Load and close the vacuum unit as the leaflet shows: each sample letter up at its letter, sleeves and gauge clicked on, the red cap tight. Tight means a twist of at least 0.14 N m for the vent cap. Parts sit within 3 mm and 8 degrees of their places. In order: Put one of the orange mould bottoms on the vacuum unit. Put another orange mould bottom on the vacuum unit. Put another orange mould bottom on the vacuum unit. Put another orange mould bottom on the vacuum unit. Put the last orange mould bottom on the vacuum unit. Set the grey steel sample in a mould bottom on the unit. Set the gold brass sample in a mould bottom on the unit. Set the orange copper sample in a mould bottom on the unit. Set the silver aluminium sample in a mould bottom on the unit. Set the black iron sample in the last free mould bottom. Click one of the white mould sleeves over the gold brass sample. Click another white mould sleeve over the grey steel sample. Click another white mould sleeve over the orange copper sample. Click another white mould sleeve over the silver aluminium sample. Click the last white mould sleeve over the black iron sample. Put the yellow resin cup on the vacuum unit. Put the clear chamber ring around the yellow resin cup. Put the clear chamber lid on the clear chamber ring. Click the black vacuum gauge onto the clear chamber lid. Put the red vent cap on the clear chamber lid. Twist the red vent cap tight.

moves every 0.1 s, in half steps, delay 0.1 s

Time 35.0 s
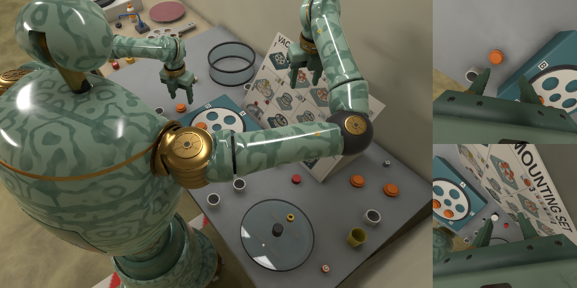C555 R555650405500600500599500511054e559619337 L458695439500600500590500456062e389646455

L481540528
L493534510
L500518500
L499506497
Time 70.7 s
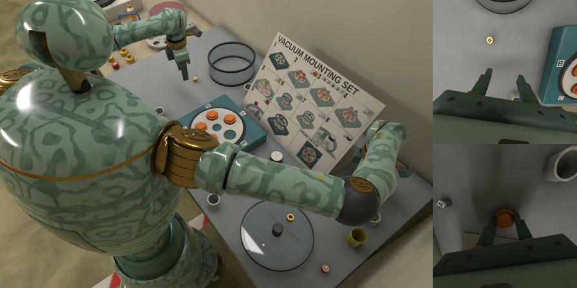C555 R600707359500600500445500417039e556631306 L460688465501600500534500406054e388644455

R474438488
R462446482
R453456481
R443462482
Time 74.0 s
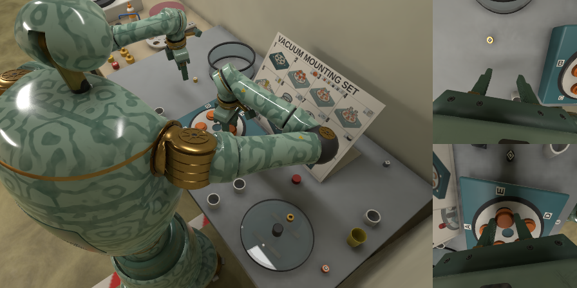C555 R502693399500600500445500417039e554647349 L460688465501600500534500406054e388644455

R497520501
R498516499
R498514499
R500510500
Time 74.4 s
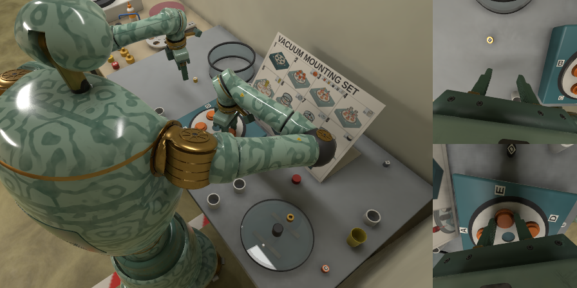C555 R501697400500600500445500417039e553650349 L460688465501600500534500406054e388644455

hold
hold
R501502498500500500515
hold
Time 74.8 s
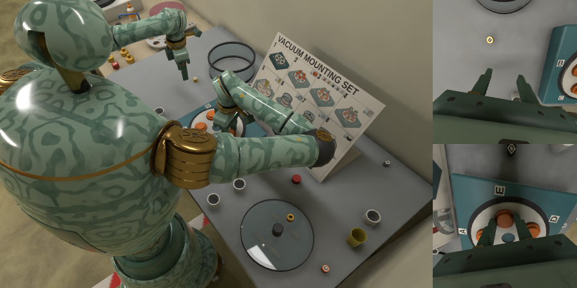C555 R501698400500600500445500417040e553650349 L460688465501600500534500406054e388644455

R500500500
hold
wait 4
R498482499
R505464496502502501500
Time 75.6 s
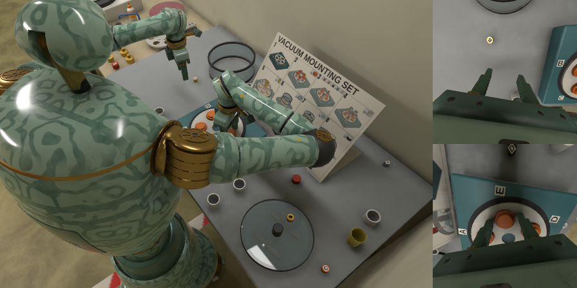C555 R502698400500600500445500417054e553650349 L460688465501600500534500406054e388644455

R534454489502512501500
R566454476501524503486
R587464461502532504500
R595478450503534502500
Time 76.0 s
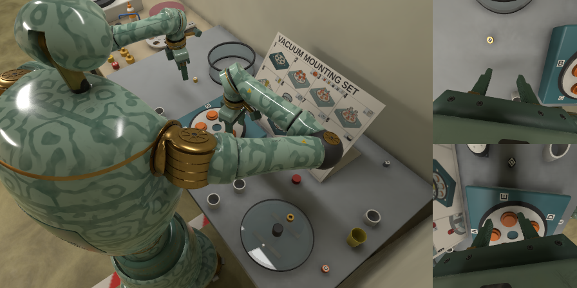C555 R508690397499600501438500422042e556645342 L460688465501600500534500406054e388644455

R596486441503536502500
R596490434503536502500
R592494429503534502500
R590496427503534502500
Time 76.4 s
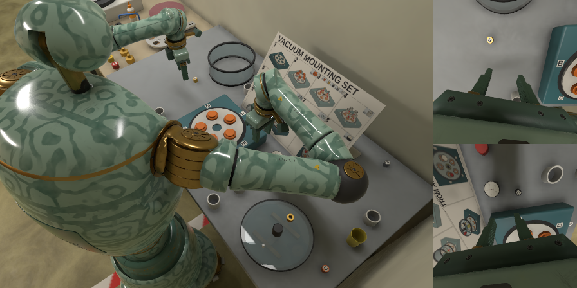C555 R529686385497600504419500441040e558636316 L460688465501600500534500406054e388644455

R590496427503534502500
R590498427504534501500e462426411
R591500430504534501500
R591502433504534501500
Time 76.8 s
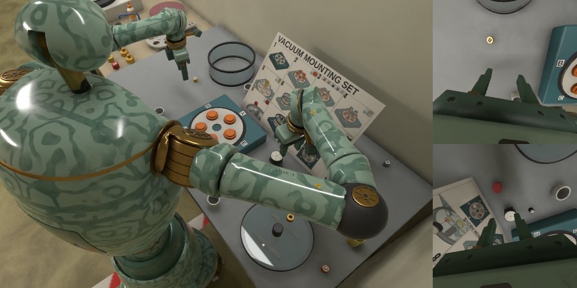C555 R548686370497600508407500462040e552619295 L460688465501600500534500406054e388644455

R591504437502534501500
R590504446503532499500
R589504458503530499500
R591506466503528499500
